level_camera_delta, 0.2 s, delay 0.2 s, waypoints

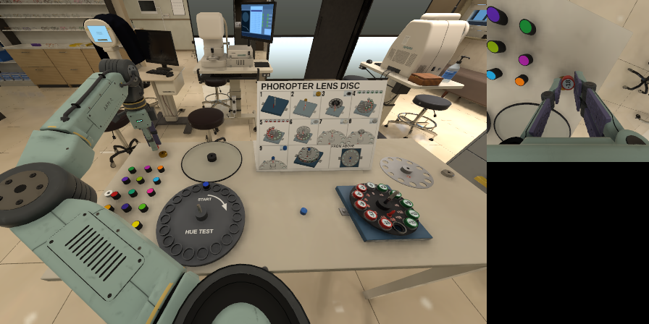R -342 377 497, -1 100 1, -37 -1 93, 22. Base. Camera 434, 0 69 72, 100 0 0

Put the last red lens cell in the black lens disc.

R640480430499500499490 B500500500
